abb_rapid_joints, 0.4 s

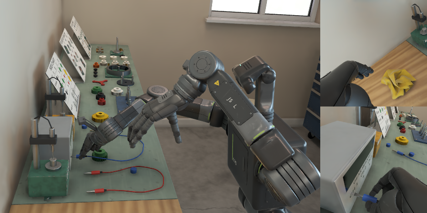R joints 103 29 -99 82 -127 100 -29, 653 -246 900, 48 -1 -88, -2 -100 0, 3, tips 16 34 124, 16 58 125, 6 45 63, -10 43 56, -22 42 51. L joints 150 49 -93 94 101 -98 45, 450 245 1230, 0 0 -100, -100 0 0, 96, tips 15 12 123, 21 -106 124, 4 -106 125, -13 -107 122, -28 -104 102. Torso joints 200. Base. Camera 596 1061 1663, -17 -91 -38, -99 15 8
T_ROB_R: MoveAbsJ [103.1,29.1,-99.4,81.6,-127.2,99.8,-28.9], vmax, fine, tool0;
T_ROB_R: g_MoveTo 2.5;
T_ROB_R: Set_thumb [16.0,33.9,124.0];
T_ROB_R: Set_index [15.9,57.6,125.2];
T_ROB_R: Set_middle [6.5,45.2,62.9];
T_ROB_R: Set_ring [-10.0,43.0,56.2];
T_ROB_R: Set_little [-22.1,41.8,51.1];
T_ROB_L: MoveAbsJ [150.2,49.1,-92.9,93.7,100.6,-98.0,45.1], vmax, fine, tool0;
T_ROB_L: g_MoveTo 96.0;
T_ROB_L: Set_thumb [15.1,12.0,123.1];
T_ROB_L: Set_index [21.1,-105.6,124.2];
T_ROB_L: Set_middle [4.0,-106.2,125.3];
T_ROB_L: Set_ring [-12.5,-106.9,121.5];
T_ROB_L: Set_little [-28.1,-104.4,102.2];
Set_torso [199.8];
Set_base [0.0,0.0,0.0];

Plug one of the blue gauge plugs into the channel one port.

T_ROB_R: MoveAbsJ [102.9,27.2,-99.4,77.4,-127.3,98.3,-30.7], vmax, fine, tool0;
T_ROB_R: g_MoveTo 0.0;
T_ROB_R: Set_thumb [19.2,59.1,114.2];
T_ROB_R: Set_index [20.3,33.6,114.2];
T_ROB_R: Set_middle [6.5,45.2,63.4];
T_ROB_R: Set_ring [-10.0,42.9,55.4];
T_ROB_R: Set_little [-21.9,41.8,51.6];
T_ROB_L: MoveAbsJ [150.1,49.0,-93.0,93.4,100.6,-97.9,44.9], vmax, fine, tool0;
Set_base [-0.1,0.0,0.0];
